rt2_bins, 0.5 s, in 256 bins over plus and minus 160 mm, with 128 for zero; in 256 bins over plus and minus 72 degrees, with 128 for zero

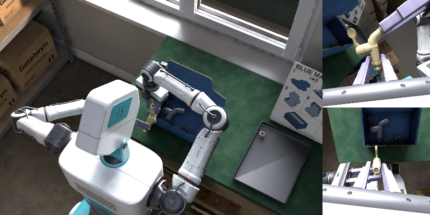R 397 59 970, -1 3 -100, -19 -98 -2, 33. L 342 57 902, 10 -100 -3, -43 -7 90, 28. Base. Camera -399 -509 2549, 44 29 -85, 50 -86 -3

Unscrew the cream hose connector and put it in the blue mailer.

0 128 128 128 128 128 130 255 128 128 128 128 128 128 255 128 128 128
